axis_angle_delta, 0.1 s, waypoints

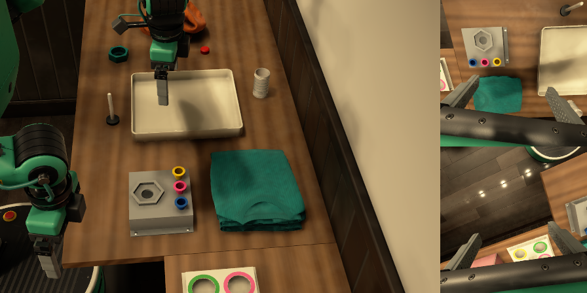R 464 -455 266, 0 0 -100, 0 100 0, 110. L 570 -45 289, 0 0 -100, 0 100 0, 110. Base. Camera 758 -985 1077, -5 69 -72, 99 11 3

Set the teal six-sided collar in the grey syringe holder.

right position: 0.0 -0.1 0.0; rotation: -0.48 -0.86 -0.15 0.1
left position: -1.5 2.7 -0.5; rotation: -0.60 -0.80 0.01 0.1; gripper: 7.2
base: 0.0 0.0 0.0
